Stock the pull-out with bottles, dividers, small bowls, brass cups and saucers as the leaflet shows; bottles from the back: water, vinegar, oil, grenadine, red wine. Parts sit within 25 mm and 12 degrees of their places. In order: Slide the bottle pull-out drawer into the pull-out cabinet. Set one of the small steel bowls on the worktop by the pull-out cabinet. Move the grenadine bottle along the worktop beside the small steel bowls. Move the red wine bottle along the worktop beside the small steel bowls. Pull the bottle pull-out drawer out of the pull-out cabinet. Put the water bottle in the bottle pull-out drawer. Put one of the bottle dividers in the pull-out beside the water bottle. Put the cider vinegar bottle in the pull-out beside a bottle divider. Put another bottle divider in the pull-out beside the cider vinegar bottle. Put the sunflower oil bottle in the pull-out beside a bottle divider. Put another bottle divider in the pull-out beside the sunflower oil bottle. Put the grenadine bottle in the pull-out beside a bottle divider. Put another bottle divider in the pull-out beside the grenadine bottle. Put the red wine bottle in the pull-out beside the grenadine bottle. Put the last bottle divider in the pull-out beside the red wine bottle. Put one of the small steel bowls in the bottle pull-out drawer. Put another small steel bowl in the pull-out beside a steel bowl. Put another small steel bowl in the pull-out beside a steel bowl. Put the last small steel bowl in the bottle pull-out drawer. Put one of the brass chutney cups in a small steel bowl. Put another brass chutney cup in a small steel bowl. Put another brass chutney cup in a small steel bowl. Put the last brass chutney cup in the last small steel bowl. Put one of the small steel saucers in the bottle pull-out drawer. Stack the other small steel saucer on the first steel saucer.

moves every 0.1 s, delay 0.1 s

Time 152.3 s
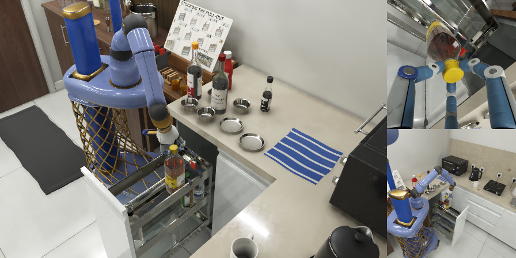C540 R477756514517596522559472576029t500479645i520511645m478512646e446637548

R500550500501500499500
R500550501
R500549501
R499547500e506539486
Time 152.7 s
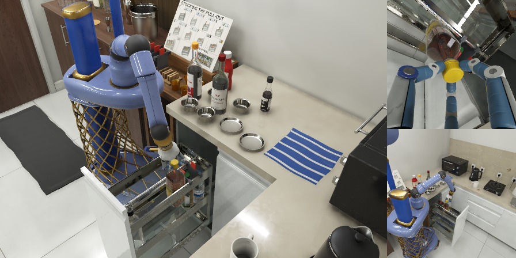C540 R477779514517595524558470575029t500479645i520511645m478512646e447654539

R499541500
R500534500
R499526500
R499519500
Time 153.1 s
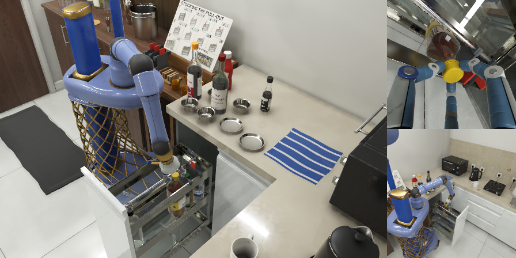C540 R477796514517595524558470575029t500479645i520511646m478512646e449666536

R500511500
R500506500t499523488i467487478
Rt499522488m536483476
Rt499522488m535483477
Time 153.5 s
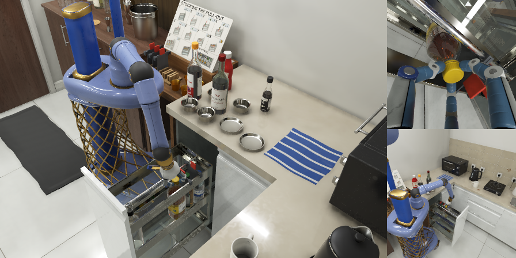C540 R477802514518596524558470576029t500480645i520512645m478513646e449672535

hold
Rt499522488
R500503501t499517492i474488485m528486484
Rt500506497i490496496m511495496
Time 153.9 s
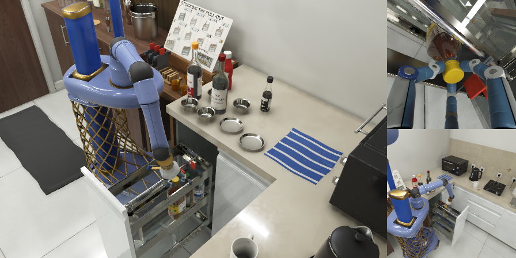C540 R477802514518596524558470576029t500480645i520512645m478513646e449672535

Rt500499500i500499500m500500501
Rt500498500i501500500m499500500
Rt500498500m499500500
Rt500497500i501500500m499500499
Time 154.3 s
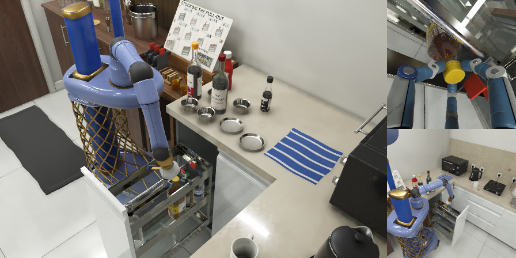C540 R477803514518595524558470575034t500479645i522514646m476515647e449672535

Rt500493501i504502500m496502500
Rt500492501i505502500m495502500
Rt500494501i505502500m497501500
Rt500496501i503501500m499500500
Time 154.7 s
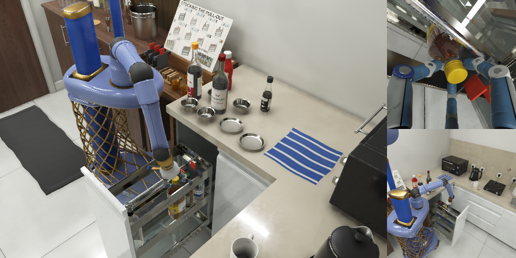C540 R477803514518596524558470576044t500472646i527516647m473516647e449672535

Ri501500500
Ri499499500
hold
hold
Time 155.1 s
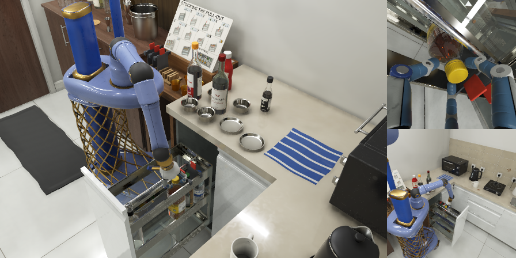C540 R477803514518596524558471576048t500469647i528516646m472516647e449672535

hold
hold
R500500500
hold
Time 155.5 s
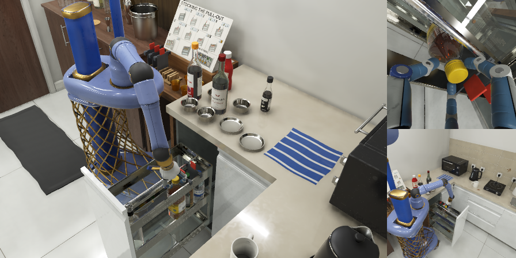C540 R477803514518596524558471576048t500469647i528516646m472516647e449672535

hold
R499496499
R499490498
R499480497499500501500
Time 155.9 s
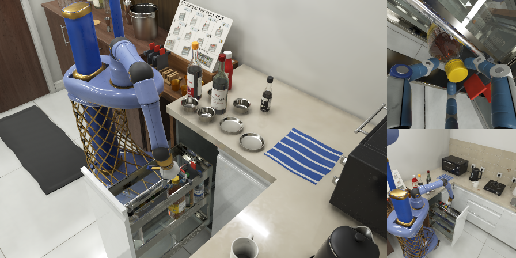C540 R477801514518596523558471576048t500469647i528516647m472516647e448670535

R500471497498500502500t500503500m502499500
R505463501497498502500t500506500m507496500
R511458506497497502500m509495500
R519457512497496501500t500506500m504497500e516462524
